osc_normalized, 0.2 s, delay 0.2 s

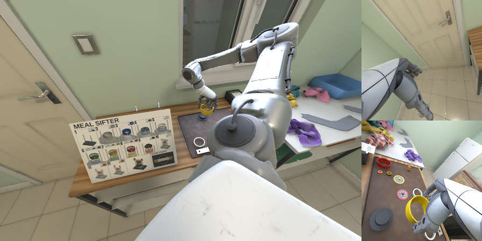R 332 -605 167, 0 -1 -100, -97 -23 0, 48, tips 11 7 134, 17 93 135, 7 48 68, -11 47 60. L 490 448 372, 0 0 -100, -100 0 0, 104, tips 9 10 133, 25 -112 135, 6 -113 135, -11 -113 131. Base. Head -51 45. Camera 104 -64 626, 44 -55 -71, -78 -62 0

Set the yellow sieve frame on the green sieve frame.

[0.211, 0.162, 0.128, -0.001, 0.003, -0.185, 0.36, 0.006, -0.001, 0.003, 0.000, 0.000, 0.000, 0.000, 0.000, 0.000, 0.000, 0.000, 0.000, 0.001, 0.002, -0.001, 0.000, 0.000, 0.000, -1.00, 0.000, 0.000, 0.000, 0.000, 0.000, 0.000, 0.000, 0.000, 0.000, 0.000, 0.000, 0.000, 0.000, 0.000, 0.000, 0.000, 0.000]
